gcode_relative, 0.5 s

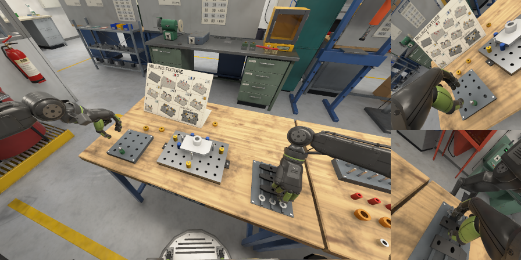R 283 -332 44, 0 -1 -100, -94 35 -1, 31, tips 15 24 124, 23 69 126, 6 70 125, -10 40 66, -22 39 60. L 489 334 161, -1 0 -100, -91 42 0, 29, tips 15 -25 124, 23 -69 125, 6 -69 126, -10 -40 66, -21 -39 60. Base. Head -1 46. Camera 103 -1 570, 69 -1 -72, -2 -100 0

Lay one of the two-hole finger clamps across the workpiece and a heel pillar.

T1 G91 G1 X0.0 Y1.8 Z-16.7 A0.0 B-0.2 C0.2 S31.2
